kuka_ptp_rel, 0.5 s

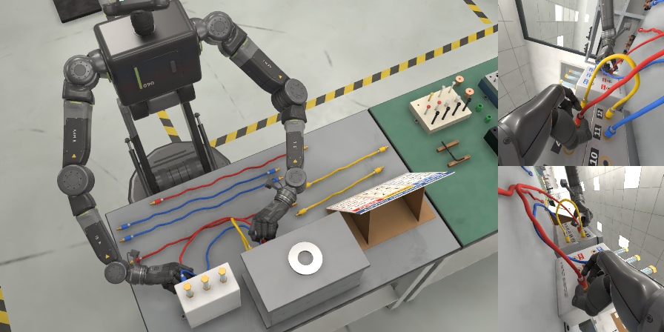R joints 61 27 -82 34 0 53 30, 665 -159 59, 66 46 -60, -5 82 57, 10, tips 17 30 107, 17 65 107, 6 43 76, -10 41 65, -22 40 58. L joints 53 32 -57 65 -38 31 56, 652 100 130, 70 -41 -59, 1 82 -57, 11, tips 20 -28 107, 18 -63 108, 6 -45 63, -11 -43 56, -22 -41 51. Torso joints 341. Base. Camera 1212 -184 1745, -45 19 -87, 41 91 -1

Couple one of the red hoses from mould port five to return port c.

R: PTP_REL {A1 -3.07, A2 5.54, A3 2.63, A4 12.46, A5 1.45, A6 -9.26, A7 -3.71}
R: GRIP(8.6)
R: SET_thumb({thumb_x 0.4, thumb_y 0.3, thumb_z 1.0})
R: SET_index({index_x 0.5, index_y -0.9, index_z 0.2})
R: SET_middle({middle_x 0.3, middle_y -0.6, middle_z -1.6})
R: SET_ring({ring_x 0.0, ring_y -1.1, ring_z 0.3})
R: SET_little({little_x 0.5, little_y -1.2, little_z 1.3})
L: PTP_REL {A1 -0.77, A2 0.09, A3 0.51, A4 0.77, A5 0.20, A6 -1.07, A7 -0.33}
L: GRIP(8.0)
L: SET_thumb({thumb_x -1.1, thumb_y -0.6, thumb_z -0.4})
L: SET_index({index_x -1.1, index_y -0.1, index_z 0.1})
L: SET_middle({middle_x 0.0, middle_y 1.0, middle_z 7.9})
L: SET_ring({ring_x 0.0, ring_y 0.4, ring_z 5.3})
L: SET_little({little_x 0.7, little_y 0.9, little_z 4.5})
